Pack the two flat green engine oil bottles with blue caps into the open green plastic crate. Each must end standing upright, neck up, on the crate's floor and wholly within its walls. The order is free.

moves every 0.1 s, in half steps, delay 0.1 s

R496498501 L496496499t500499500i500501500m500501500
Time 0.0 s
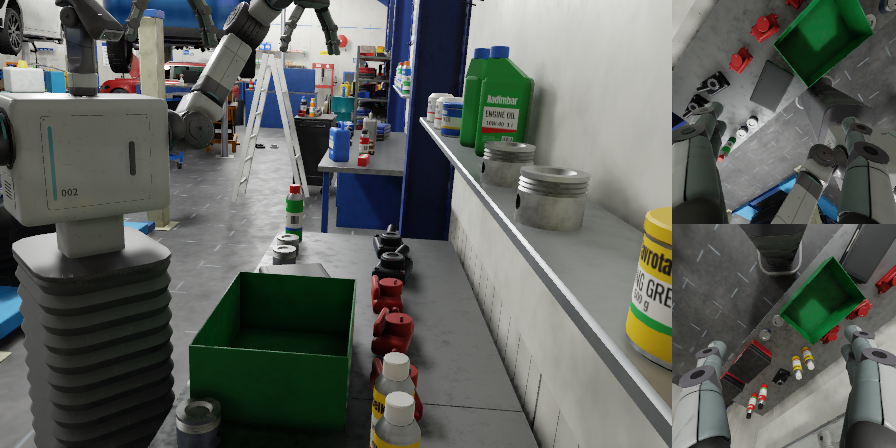C516 R427491515500600500576500566126t500425646i512574647m488574647e339471519 L484491599500600500424500435126t500575645i512426647m488426647e436477667

L504498499498498498500t500494500i500506500m500506500e512506502
L519500495495498495500t500488500i500512500m500512500e525516506
L546506488487496488500t500488500i500512500m500512500e534520505
R496498499 L573510482482492483500t500490500i500511500m500511500
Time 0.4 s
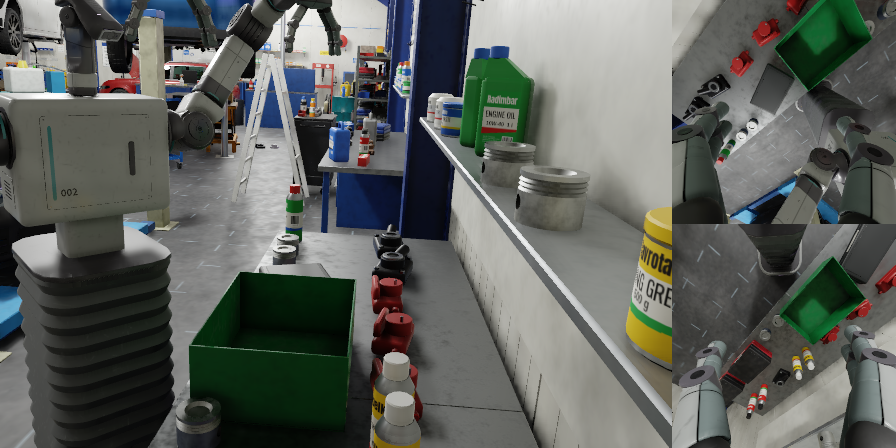C516 R427491515500600500576500566126t500425646i512574647m488574647e340471519 L489491598504600496425500433111t500565646i512437647m488437647e440479667

L590510474479488479500t500493500i500511500m500511500
L599510469477488477500t500495500i500511500m500511500
L602512466477488475500t500495500i500511500m500511500
L604512464478488473500t500494500i500504500m500504500
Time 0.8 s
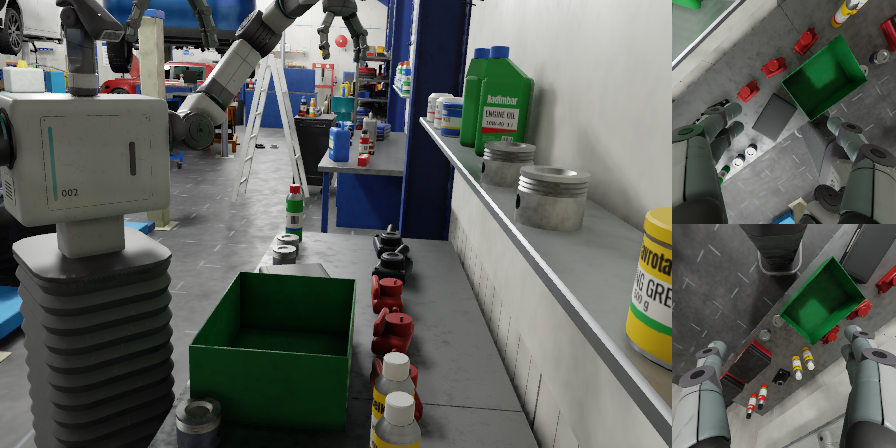C516 R427491514500600500576500566126t500425646i512574647m488574647e339471519 L510494591519596481431500428091t500557646i512449647m488449647e446482666

L604512462478488473500t500493500i500504500m500504500e541522494
L602510462480488473500t500498500i500501500m500501500e546528492
L602510460480488473500t500497500i500507500m500507500
L603510458480490473500t500500499i500501500m500501500
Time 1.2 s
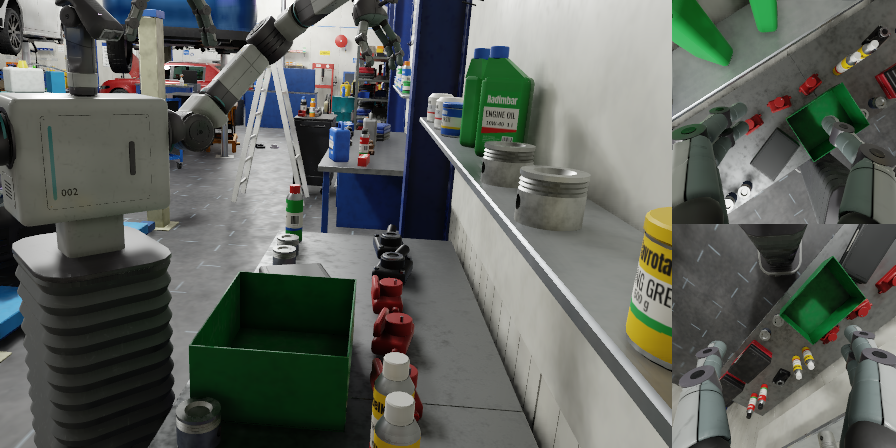C516 R427491514500600500576500566126t500425646i512574647m488574647e339471519 L532497583537588470438500422082t500552646i512453647m488453647e454486663

L601508453480490473500t500498500i500501500m500501500
L599508453481488473500t500489500i500506500m500506500
L595508453483488473500t500497500i500499500m500499500
L587506453485490476500
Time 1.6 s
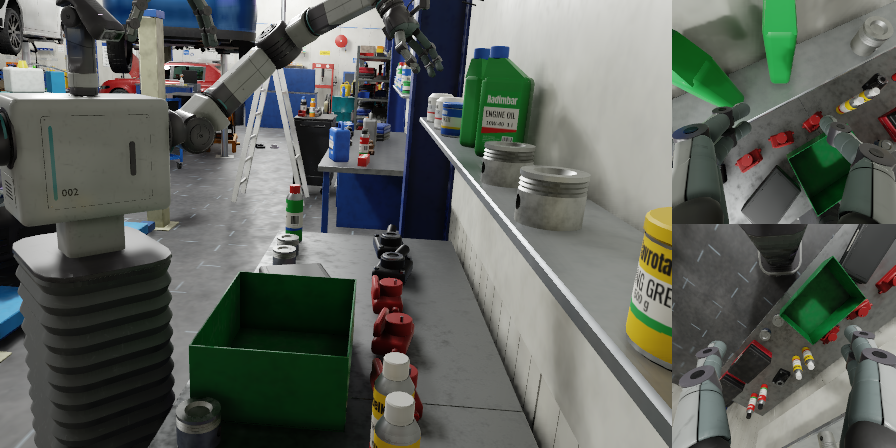C516 R427491514500600500576500566126t500425646i512574647m488574647e339471519 L554499573554576463444500417071t500545646i512457647m488457647e460488657

L572502461489492480500
L550500473492494485500
L524498485493498491500
L505498495497500495500
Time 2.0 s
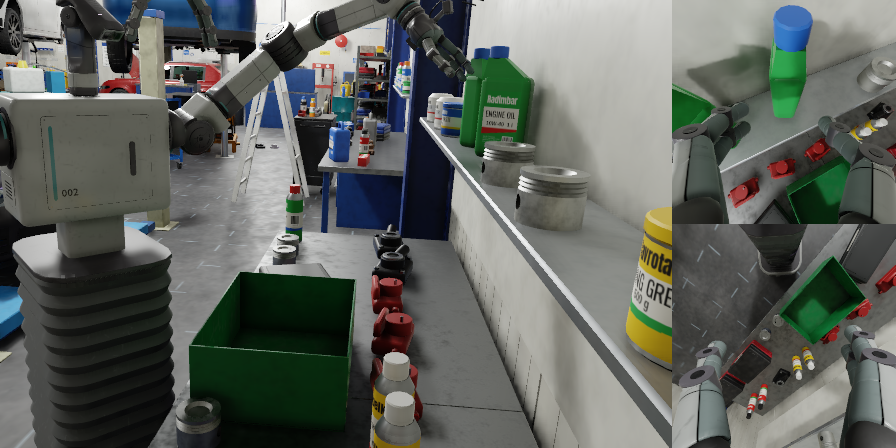C516 R427491514500600500576500566126t500425646i512574647m488574647e339471519 L566500566563568461447500415077t500548646i512454647m488454647e464490651

hold
hold
hold
L496496497
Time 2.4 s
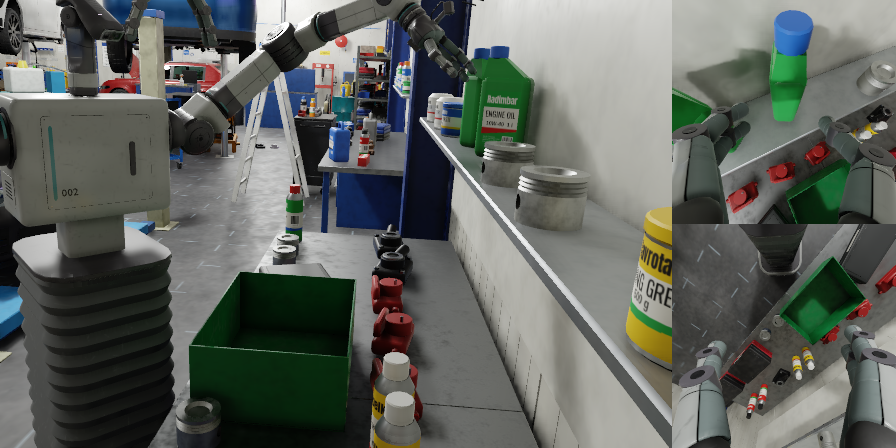C516 R427491515500600500576500566126t500425646i512574647m488574647e339471519 L566500566563567461447500415077t500548646i512454647m488454647e464490651

L501496496
L510498489
L525502479500500498500
L547508464
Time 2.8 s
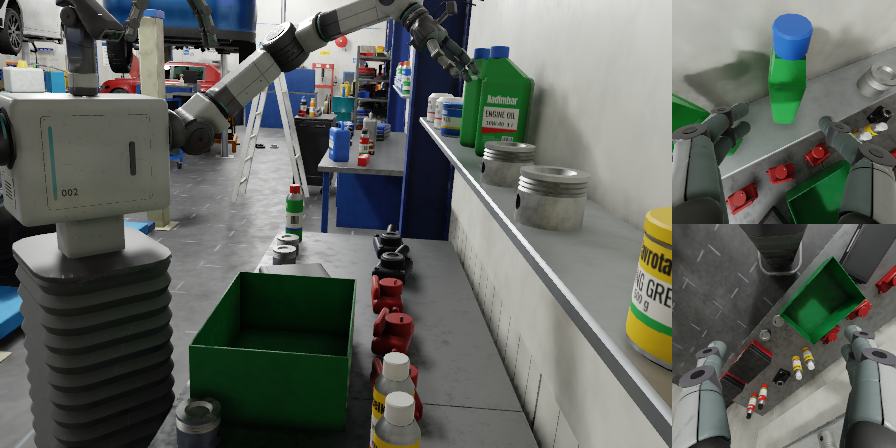C516 R427491515500600500576500566126t500425646i512574647m488574647e339471519 L569501564563567461447500415077t500548646i512454647m488454647e466490647

L563516452498498498500
L565520452
L558518460t500497500i500503500m500503500
L542512472t500496500i500504500m500504500
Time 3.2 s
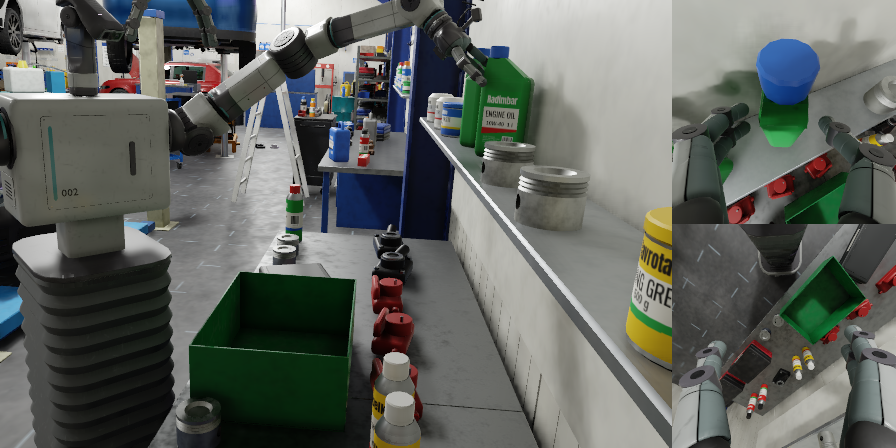C516 R427491514500600500576500566126t500425646i512574647m488574647e339471519 L583505555564567461448500415077t500548646i512454647m488454647e473495631

L525506483t500496500
L509500493t500499500i500501500m500501500
Lt500491499i500508499m500508499
Lt500497500i500502500m500502500
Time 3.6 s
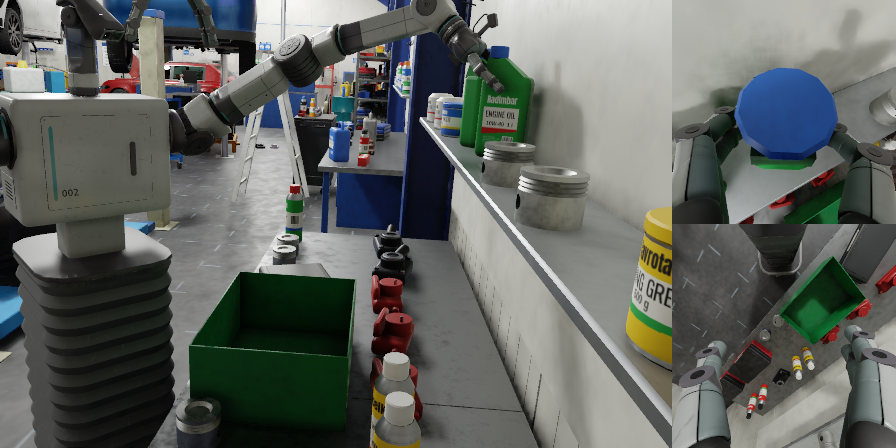C516 R427491515500600500576500566126t500425646i512574647m488574647e339471519 L587506552564566461448500415068t500543645i512458647m488458647e475498625

L494496501t500491499i500507499m500507499
Lt500498500i500503500m500503500
Lt500495500i500505500m500505500
Lt500496500i500505500m500505500
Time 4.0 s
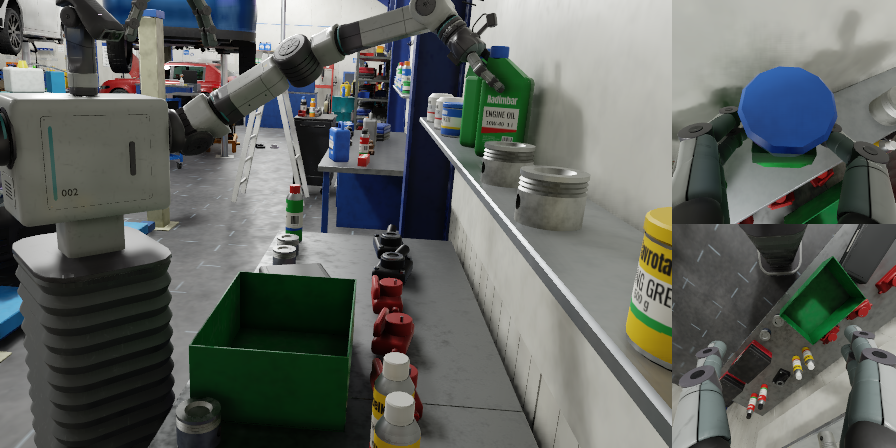C516 R427491514500600500576500566126t500425646i512574647m488574647e339471519 L587506552564566461448500415056t500537645i512464646m488464646e475498625

Lt500495500i500505500m500505500
Lt500499500i500501500m500501500
Lt500490498i500507499m500507499
Lt500482496i500514498m500514498
Lt500477493i500518496m500518496
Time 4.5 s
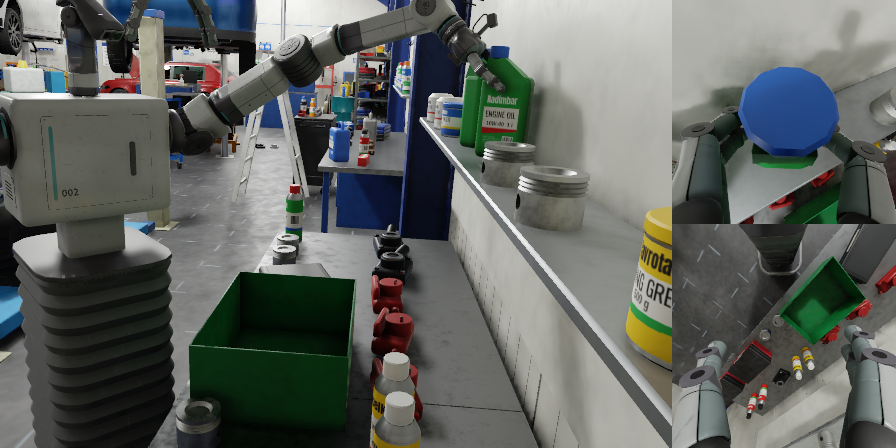C516 R427491514500600500576500566126t500425646i512574647m488574647e339471519 L587507552564566461448500415050t500533645i512466646m488466646e475498625

Lt500478494
Lt500477494i500519496m500519496
hold
Lm500519496
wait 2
L492494501
L490492503
L490490503
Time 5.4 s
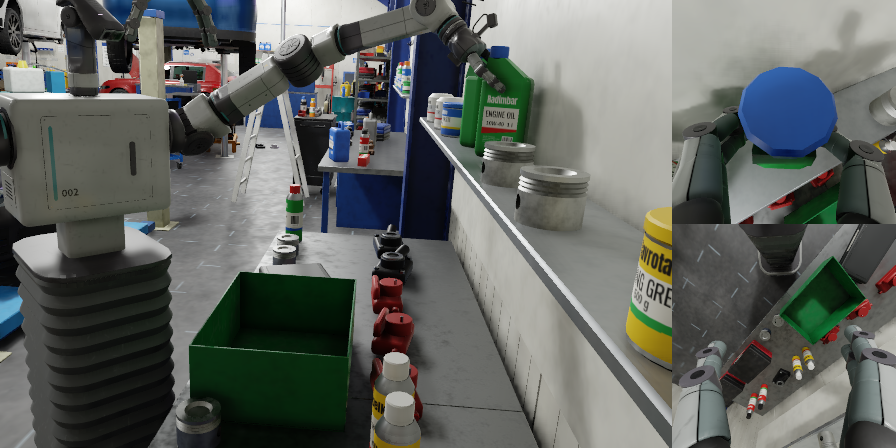C516 R427491514500600500576500566126t500425646i512574647m488574647e339471519 L587507552564566461448500415049t500533645i512467646m488467646e475498626

L490490503
hold
hold
L484478502
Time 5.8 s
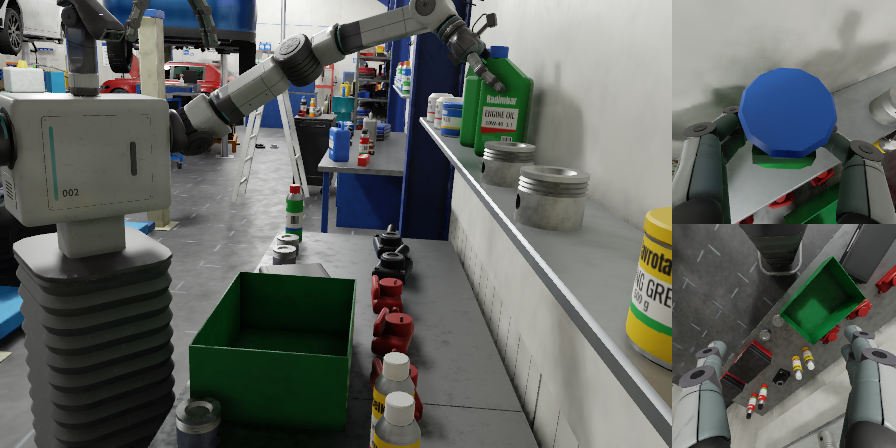C516 R427491514500600500576500566126t500425646i512574647m488574647e339471519 L587506552564566461448500415049t500533645i512467646m488467646e475498626

L473464502500504498500
L445448503500510498500
L414444506500514500500
L390448507498518500500
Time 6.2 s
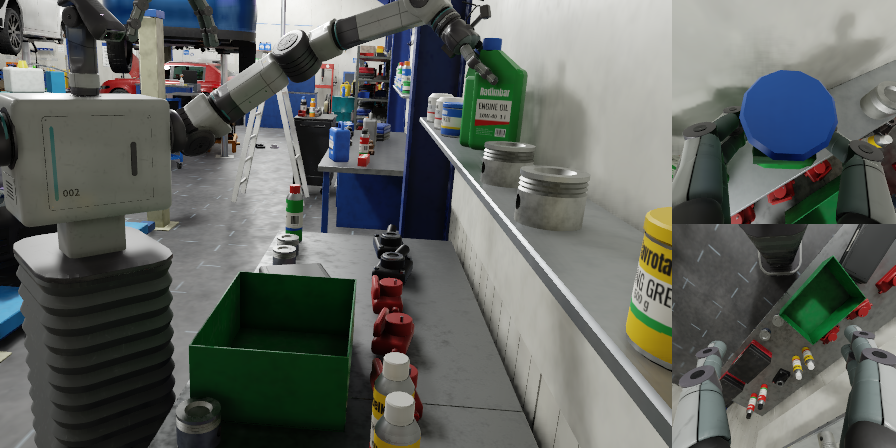C516 R428491514499600500576500566126t500425646i512574647m488574647e338471519 L579500553562566458443500418049t500533645i512467646m488467647e471493633

L380464506498522500500
L381488502500522500500
L383506496500522500500
L390528489500520500500
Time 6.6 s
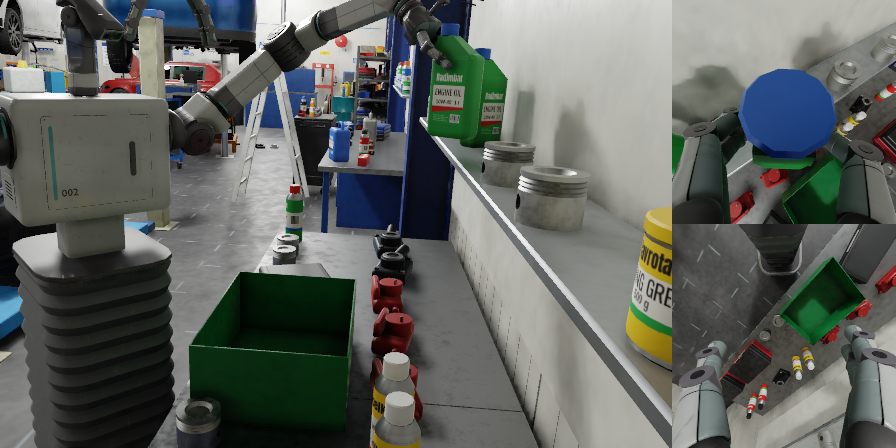C516 R427491515500600500576500566126t500425646i512574647m488574647e339471519 L555498553555566449432500427049t500533645i512467647m488467647e464490651

L397544484500518500500
L404558481500516500500
L410566479500512500500
L414574478500510502500
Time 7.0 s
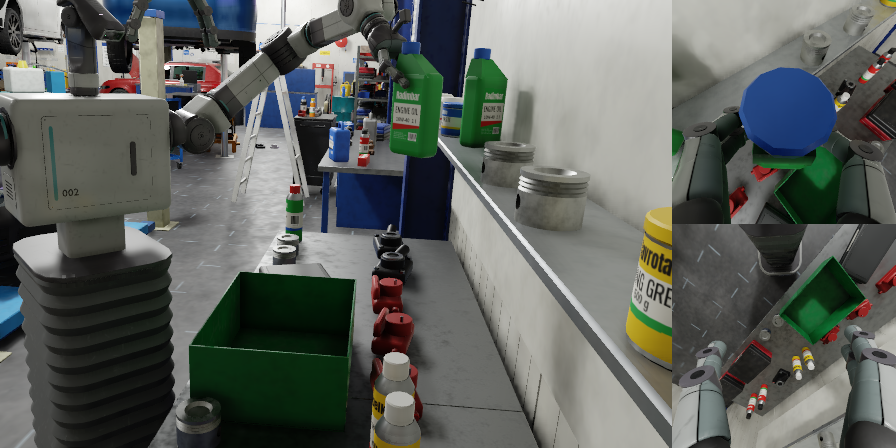C516 R428491514499600500576500566126t500425646i512574647m488574647e339471519 L536510549550566443424500435049t500533645i512467647m488467646e462493663

L418578477500508502500e505524525
L424580477500508500500e505520519
L431580476500506500500
L431582476500506500500
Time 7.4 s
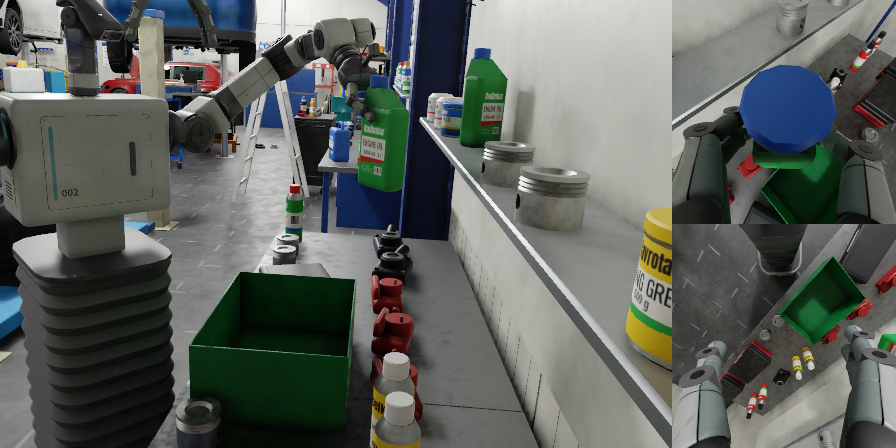C516 R427491515500600500576500566126t500425646i512574647m488574647e339471519 L521529544546566440421500439049t500533645i512467647m488467647e462496667

L431582474
L431586474500504500500
L433584475500504500500
L435586475500506500500
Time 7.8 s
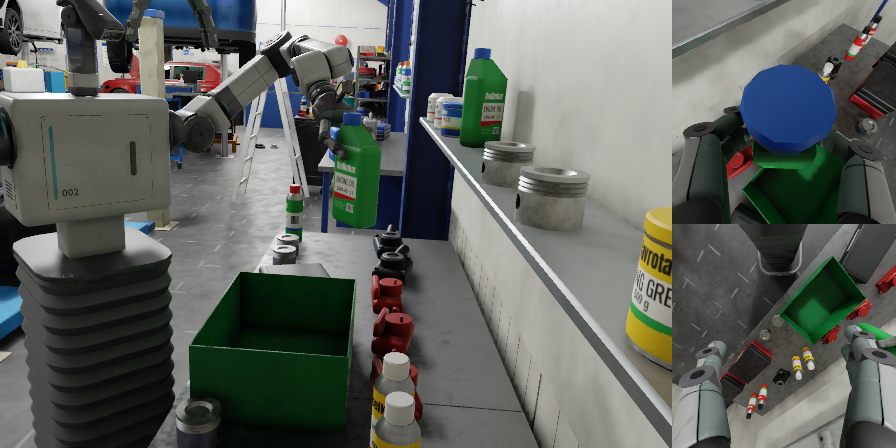C516 R427491514500600500576500566126t500425646i512574647m488574647e339471519 L508548539544566439419500441049t500533645i512467647m488467647e461493665

L435584475500506500500
L435588475e515488452
L437586473500504500500e535512454
L437590471500506500500e544522447
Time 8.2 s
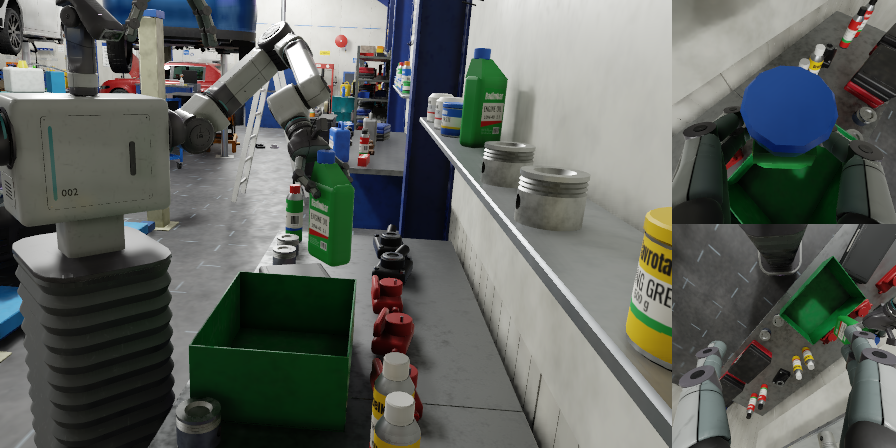C516 R427491514500600500576500566126t500425646i512574647m488574647e339471519 L496567533542566438417500444049t500533645i512467647m488467647e463490655

L441588472500508500500e548532446
L443588472500508500500e549538440
L446588470500508500500
L450590467500510500500
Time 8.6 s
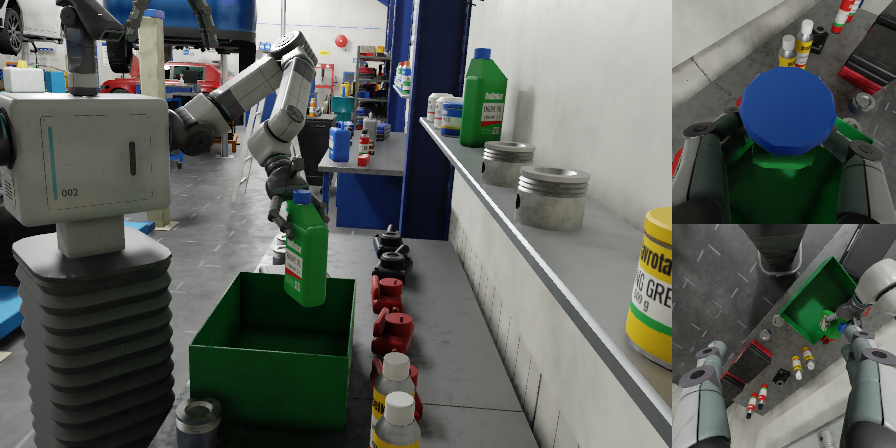C516 R427491514500600500576500566126t500425646i512574647m488574647e339471519 L485587527539566436414500448049t500533645i512467647m488467647e473497642

L452592465498510500500
L458594468498510498500
L463598473500510498500
L474592480500508498500
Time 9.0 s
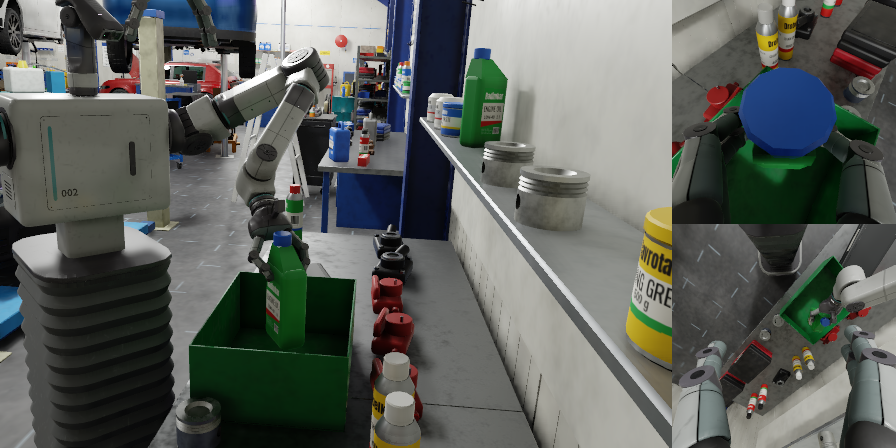C516 R427491514500600500576500566126t500425646i512574647m488574647e339471519 L477608520534566433411500455049t500533645i512467647m488467647e481509627

L481584489500506500500
L490562497
R494496503 L492540501
L494516501
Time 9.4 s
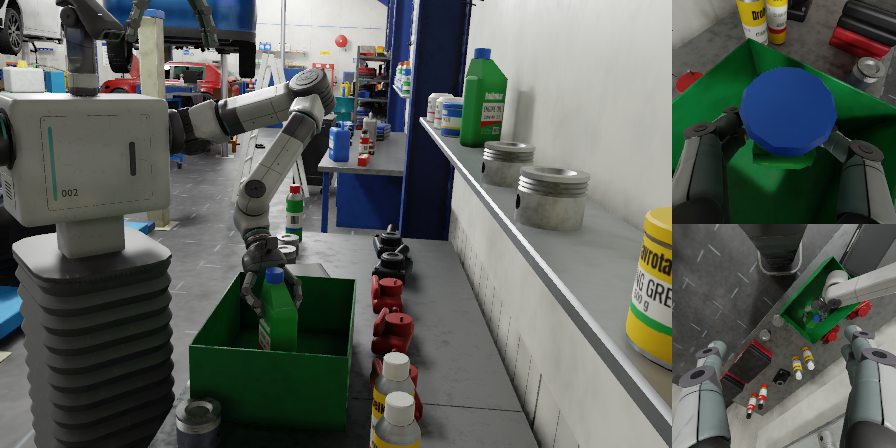C516 R427491514500600500576500566126t500425646i512574647m488574647e339471519 L475623518532566433410500457049t500533645i512467647m488467647e485519620

hold
hold
hold
hold
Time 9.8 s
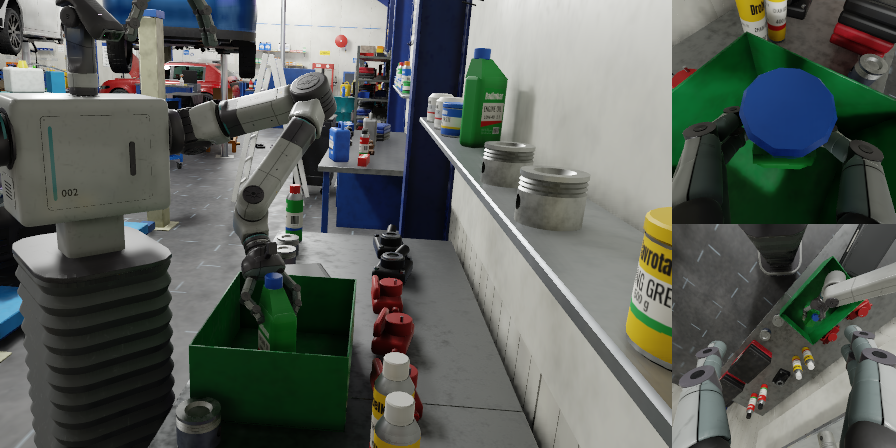C516 R427491514500600500576500566126t500425646i512574647m488574647e339471519 L475624518532566432410500457049t500533645i512467647m488467647e485520619

hold
L498492502
L500492502
hold
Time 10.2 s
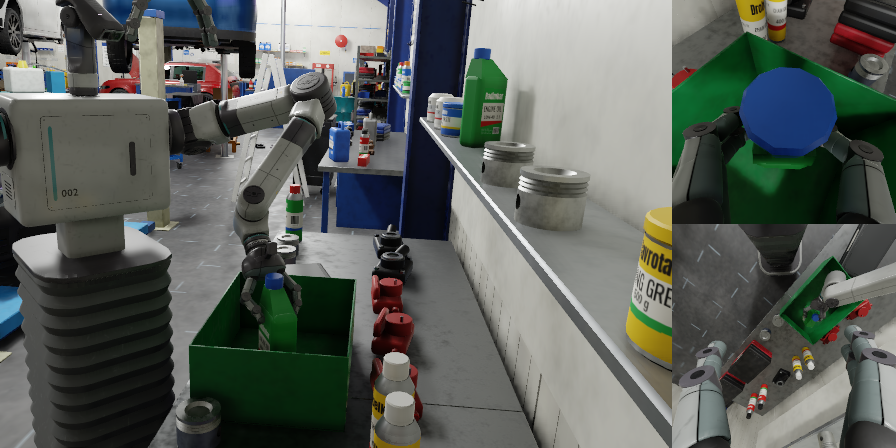C516 R427491514500600500576500566126t500425646i512574647m488574647e339471519 L475624518532566433410500457049t500533645i512467647m488467647e485520619

hold
hold
L496496501
L496500501
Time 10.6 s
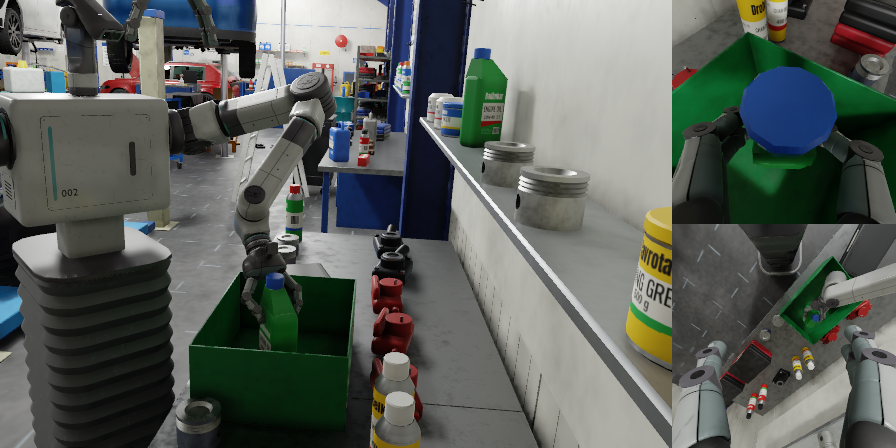C516 R427491514500600500576500566126t500425646i512574647m488574647e339471519 L475624518532566433410500457049t500533645i512467647m488467647e485520619

L496504501
L496504501
L494504501
L494504501
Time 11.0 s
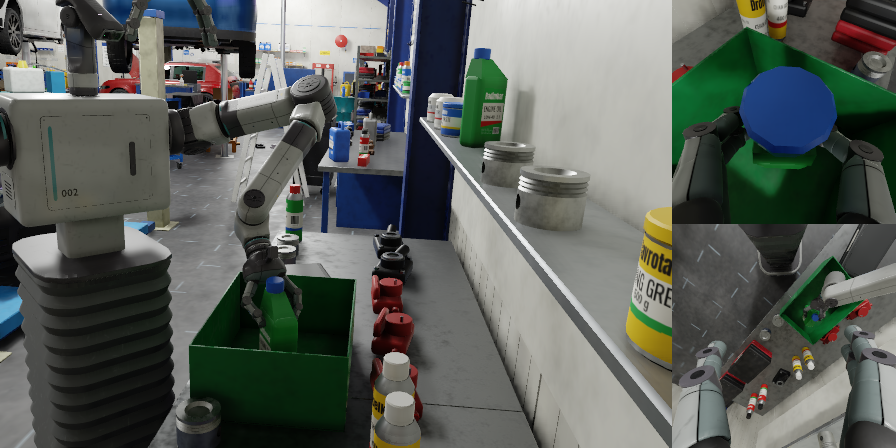C516 R427491514500600500576500566126t500425646i512574647m488574647e339471519 L475627518532566433410500457049t500533645i512467647m488467647e486522618

L494504501
L496504501
L496504501
L495504503
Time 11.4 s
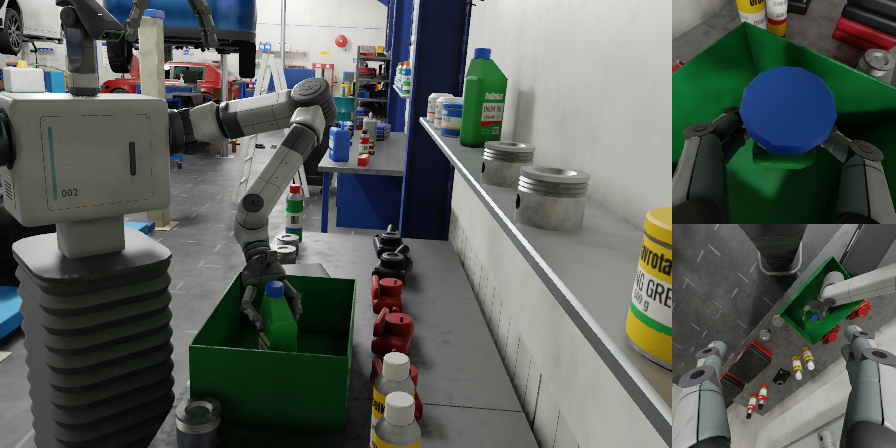C516 R427491514500600500576500566126t500425646i512574647m488574647e339471519 L475629518532566433410500457049t500533645i512467647m488467647e486524617

L496504501
L496504501
L496506501e499506490
L496492501e498500498
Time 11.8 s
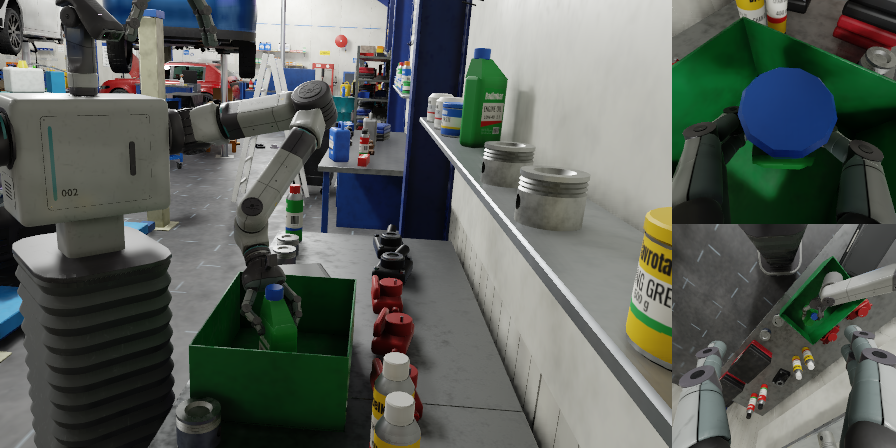C516 R427491515500600500576500566126t500425646i512574647m488574647e339471519 L475631518533566432410500457049t500533645i512467647m488467646e487525617

hold
hold
hold
hold
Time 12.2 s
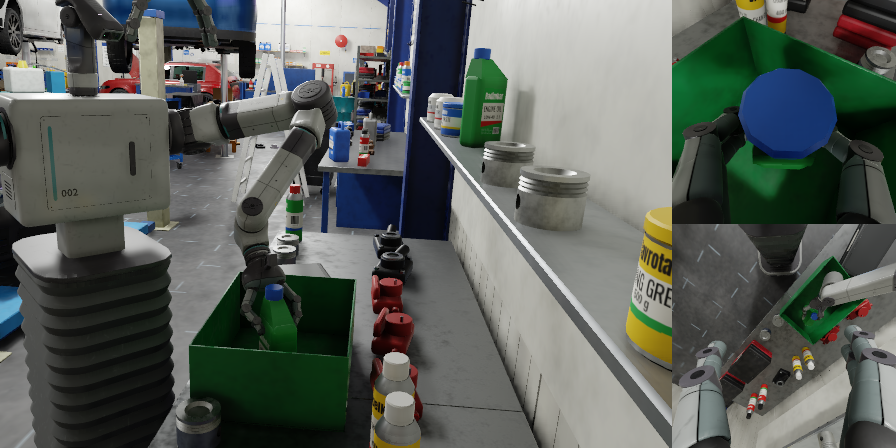C516 R427491514500600500576500566126t500425646i512574647m488574647e339471519 L475630518532566433410500457049t500533645i512467647m488467647e487525617

hold
L498498502t500481495i500515497m500515497
Lt500493499i500506499m500506499
Lt500501500i500499500m500499500
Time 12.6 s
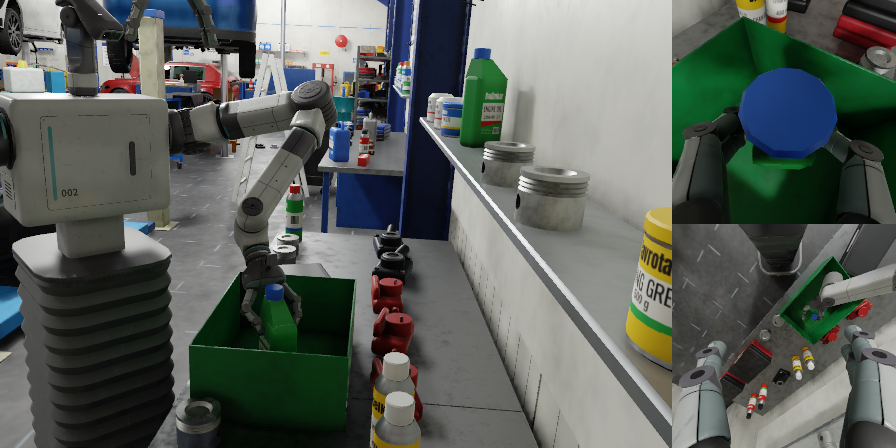C516 R427491515500600500576500566126t500425646i512574647m488574647e339471519 L475630518532566432410500457049t500533645i512467647m488466647e487525617

Lt500501500i500499500m500499500
Lt500501500i500498500m500498500
Lt500501500i500498500m500498500
Lt500505500i500495500m500495500
Lt500512500i500490500m500490500
Lt500513500i500490500m500490500
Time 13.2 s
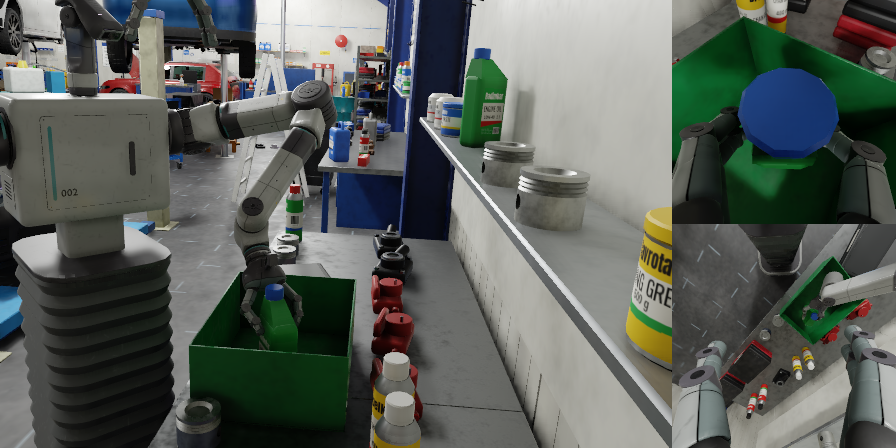C516 R427491514500600500576500566126t500425646i512574647m488574647e339471519 L475630518532566432410500457059t500538646i512462647m488462647e487525617

Lt500509500
hold
hold
hold
hold
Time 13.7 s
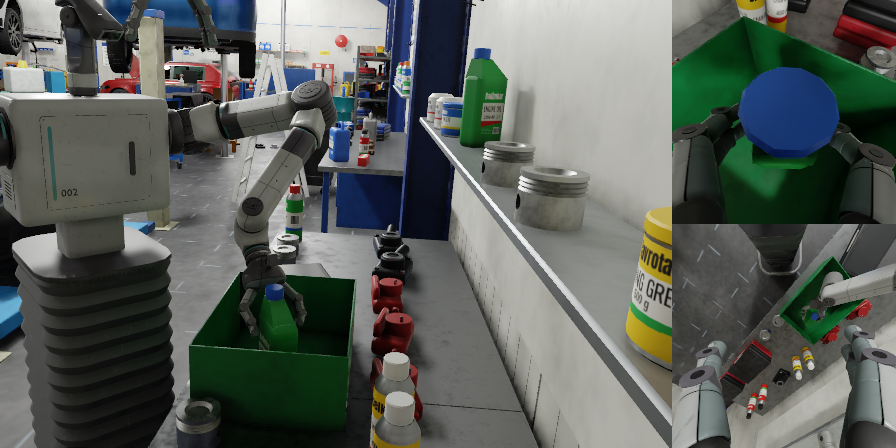C516 R427491515500600500576500566126t500425646i512574647m488574647e339471519 L475631518532566432410500457078t500548646i512453647m488453647e487525617

L493484507
L490468517
L488442531500498500500
L488422541500494500500
L493406550502490500500
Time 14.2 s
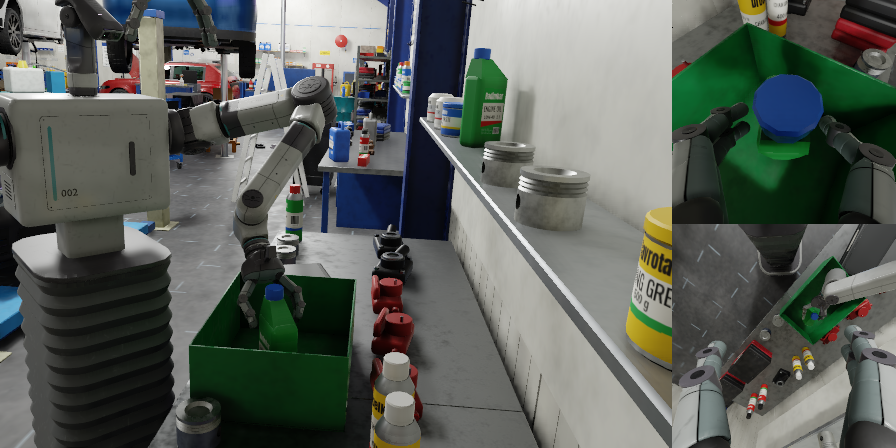C516 R427491514500600500576500566126t500425646i512574647m488574647e339471519 L474623522533566433410500456078t500548646i512453647m488453647e485519626

L501404553502486500500
L511402552504480501500
L519402551504476503500
L529402550506472503500e461456575
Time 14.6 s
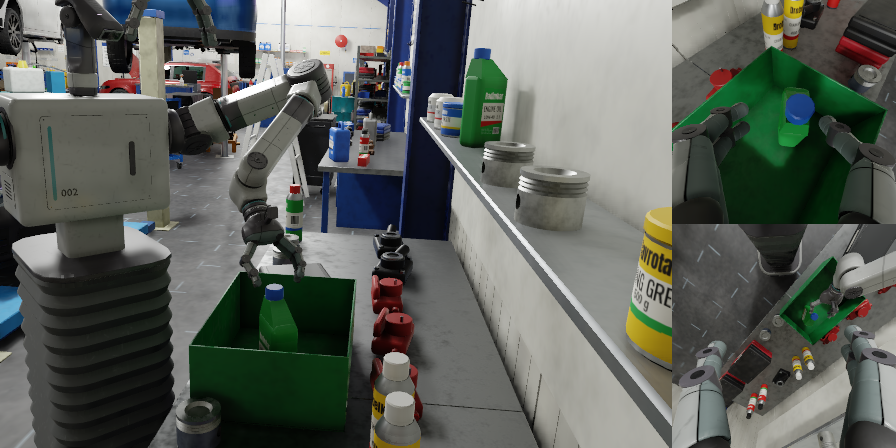C516 R427491515500600500576500566126t500425646i512574647m488574647e339471519 L476603533540567438416500446078t500549646i512453647m488453647e480508643

L536406549506470503500
L542408548505466505500
L550410547505464505500
L554414546505462505500
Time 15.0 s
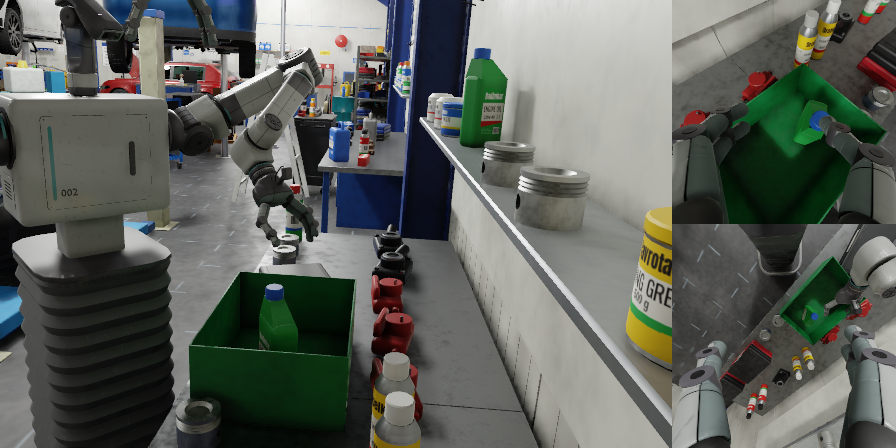C516 R427491514500600500576500566126t500425646i512574647m488574647e339471519 L484585543550571450429500429078t500549646i512453647m488453647e473504657

L556416544503462505500
L559418540504460503500
L563420539504460503500
L566420537502460500500
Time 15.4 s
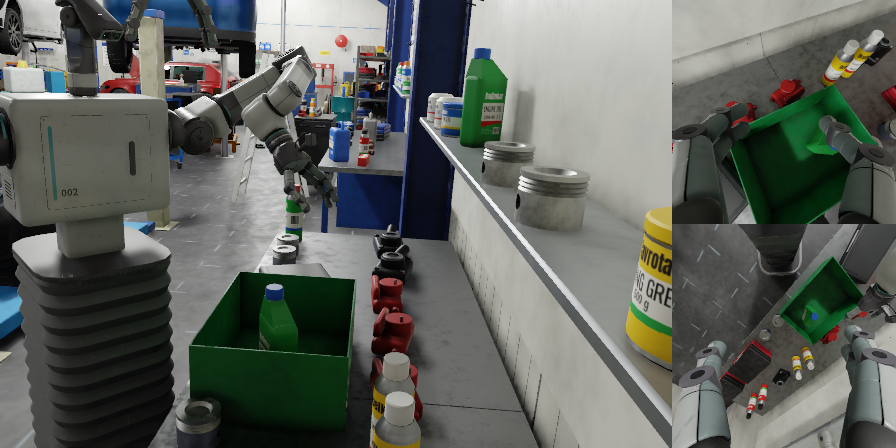C516 R427491515500600500576500566126t500425646i512574647m488574647e339471519 L497568553559573467451500413078t500549646i512453647m488453647e469502663

L567418538500460498500
L568420536499462496500
L570422534499462494500
L574422532499462492500
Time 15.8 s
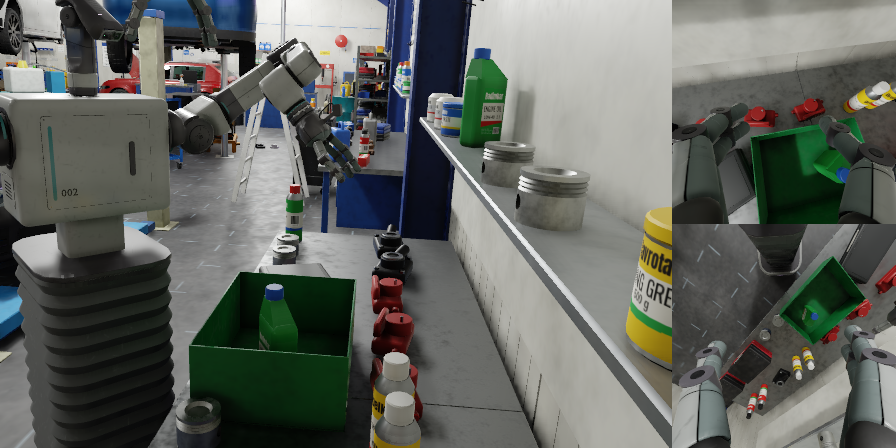C516 R427491514500600500576500566126t500425646i512574647m488574647e339471519 L512553560566573484477500403078t500549646i512453647m488453647e465497662

L573424530501462492500
L573424530501462492500e493472465
L575422530501462490500
L575426528502464488500
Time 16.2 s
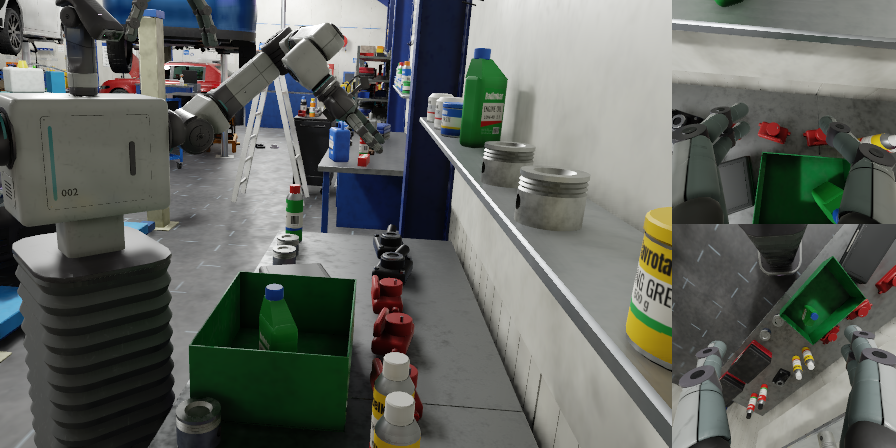C516 R427491514500600500576500566126t500425646i512574647m488574647e339471519 L528537567572570503504500400078t500549646i512453647m488453647e463490655

L577424527502464486500e503482450
L579424527502464486500e516494446
L579426527504464486500e526506443
L577426525506466487500e527508435
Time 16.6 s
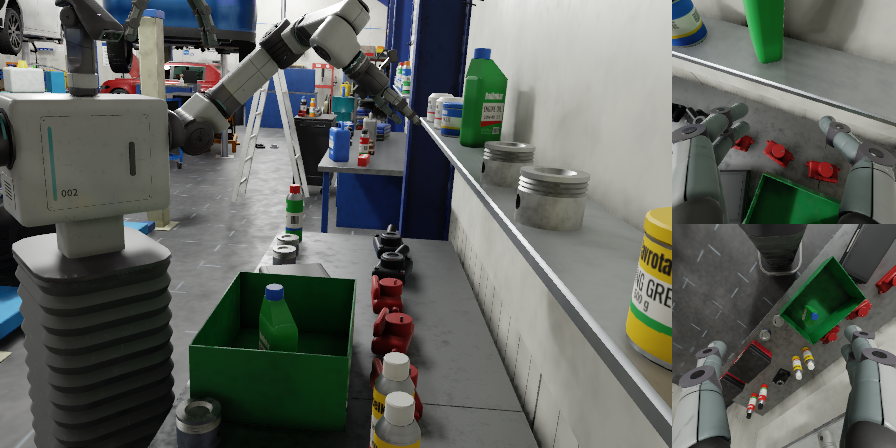C516 R427491515500600500576500566126t500425646i512574647m488574647e339471519 L545522573574564522529500404078t500549646i512453647m488453647e465488645

L579428525506464485500e523508424
L574432522506466485500e519510420
L566438519506470487500e517514418
L550450517505478491500e512512429
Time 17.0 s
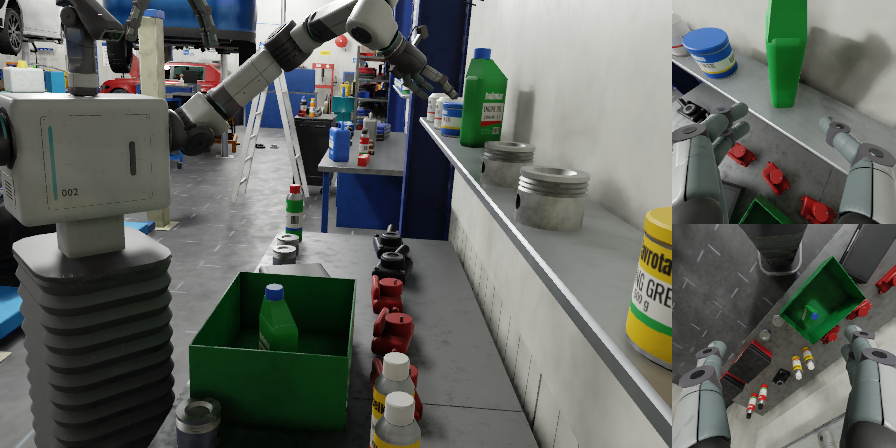C516 R427491514500600500576500566126t500425646i512574647m488574647e339471519 L562509578571556543552500414078t500549646i512453647m488453647e469490629

L533466513505486493500e509512449
L513480508503492494500e508510473
hold
hold
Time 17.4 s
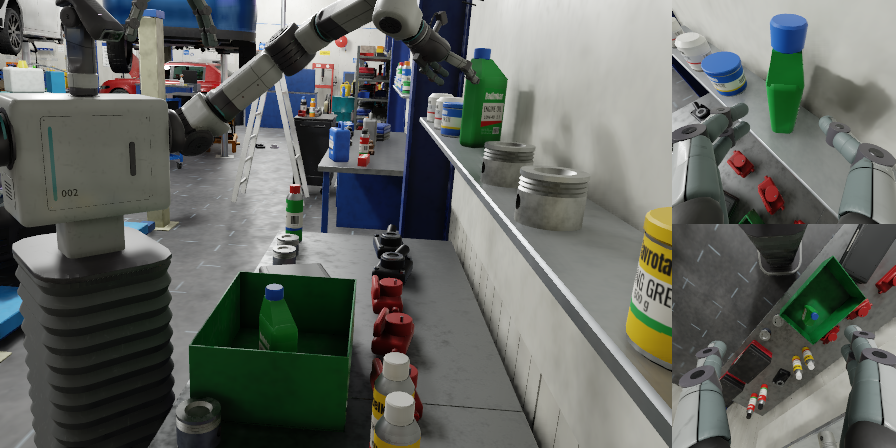C516 R427491514500600500576500566126t500425646i512574647m488574647e339471519 L568503580568552551560500420078t500549646i512453647m488453647e470492622

hold
hold
hold
hold
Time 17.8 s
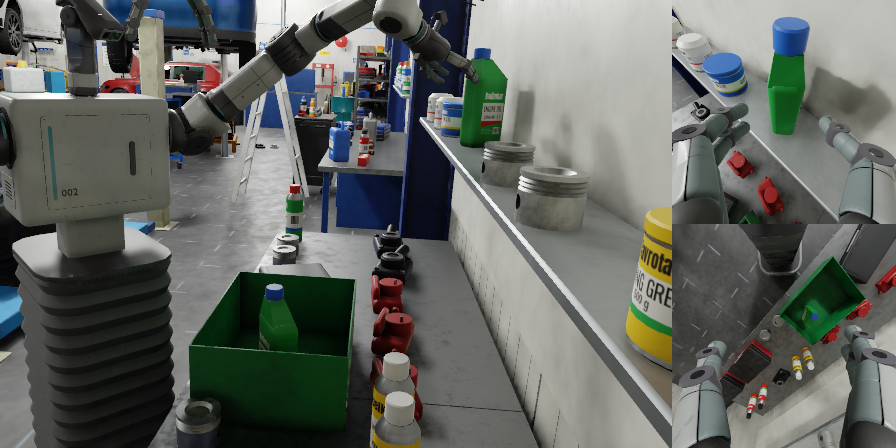C516 R427491515500600500576500566126t500425646i512574647m488574647e339471519 L568503580569552551560500420078t500549646i512453647m488453647e470492622

hold
L496496499
hold
hold
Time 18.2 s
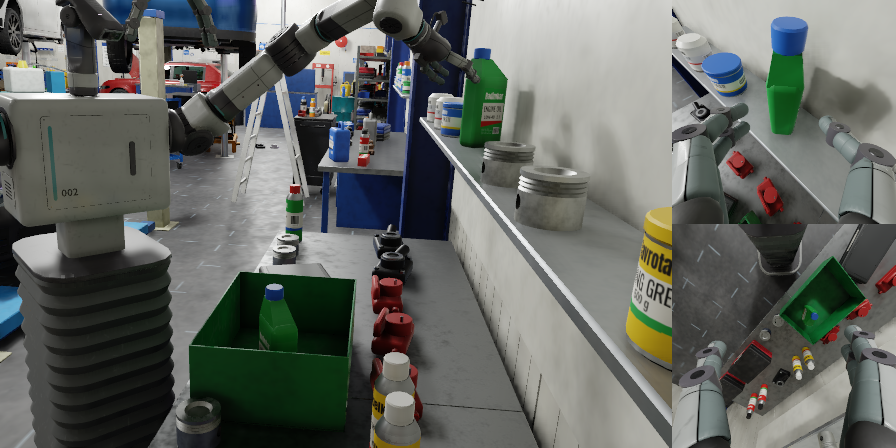C516 R427491515500600500576500566126t500425646i512574647m488574647e339471519 L568503580569552551560500420078t500549646i512453647m488453647e470492622

hold
L507496511497502504500
L521494521495504507500
L545498541493504509500
L560504551493504509500
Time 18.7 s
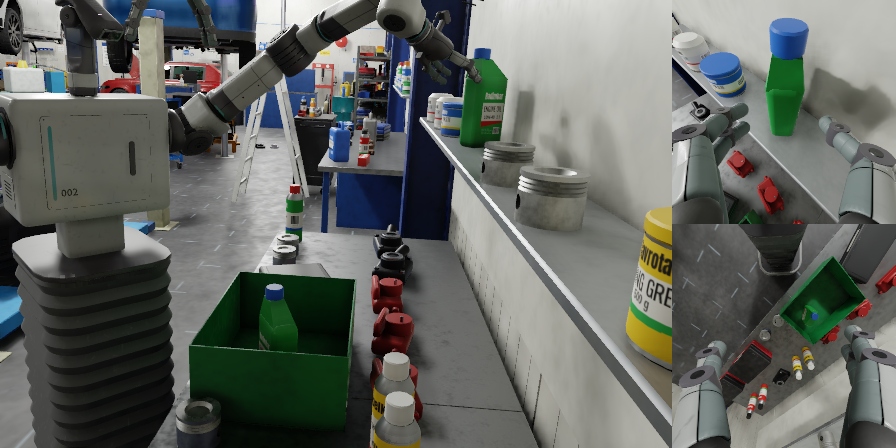C516 R427491514500600500576500566126t500425646i512574647m488574647e339471519 L572503582568555549558500419078t500549646i512453647m488453647e471493622

L562510551495502507500
L553510542497502504500t500497500i500503500m500503500
L536508529i500502500m500502500
L523506521t500489500i500508500m500508500
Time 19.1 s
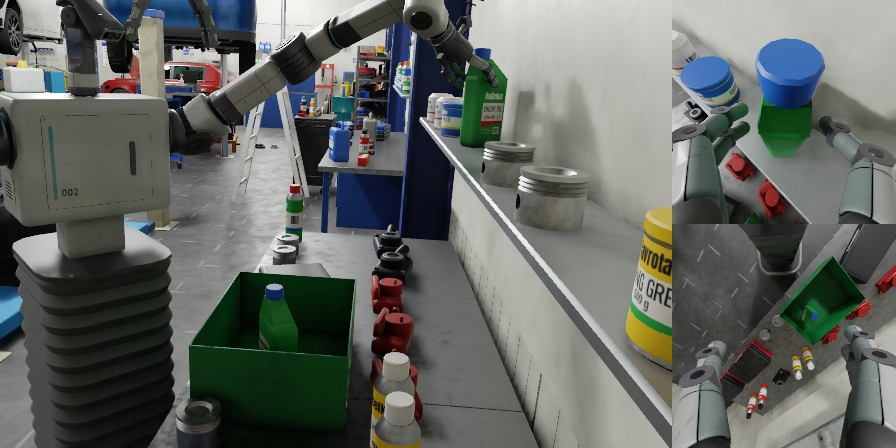C516 R427491515500600500576500566126t500425646i512574647m488574647e339471519 L585506592565560546557500418076t500547646i512454647m488454647e475498620

L509500511500500500500t500496500i500503500m500503500
Lt500493500i500507500m500507500
Lt500502500i500499500m500499500
Lt500498500i500502500m500502500
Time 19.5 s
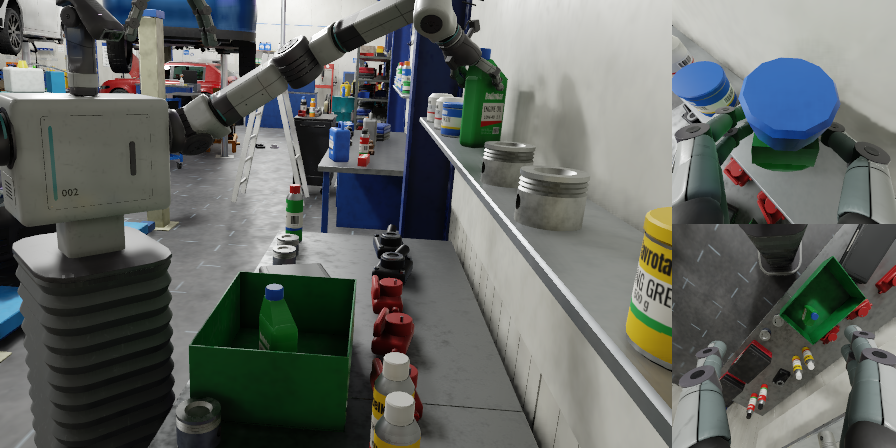C516 R427491514500600500576500566126t500425646i512574647m488574647e339471519 L588507594565560546557501418064t500540646i512460647m488460647e475499619

Lt500495500i500505500m500505500
Lt500495500i500505500m500505500
Lt500495500i500505500m500505500
Lt500495500i500505500m500505500
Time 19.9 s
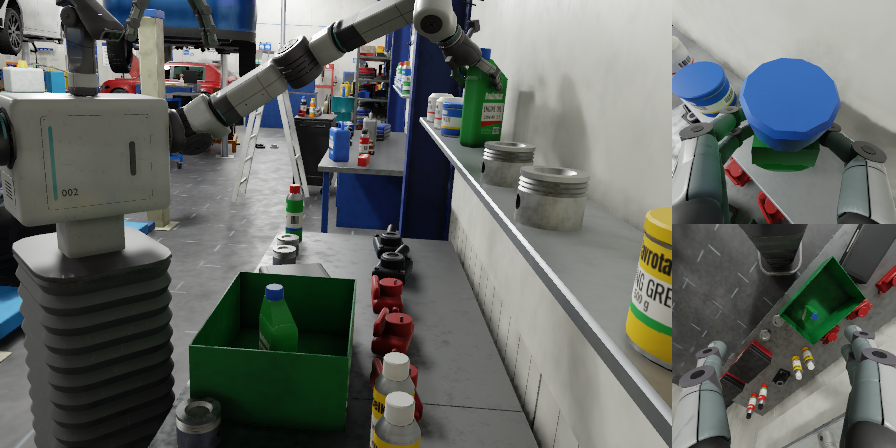C516 R427491515500600500576500566126t500425646i512574647m488574647e339471519 L588507594565560546557501418055t500536646i512464647m488464647e475499619

Lt500499500i500505500m500505500
Li500501500m500501500
Lt500491498i500506499m500506499
Lt500481495i500512497m500512497
Lt500474493i500518496m500518496
Lt500476493
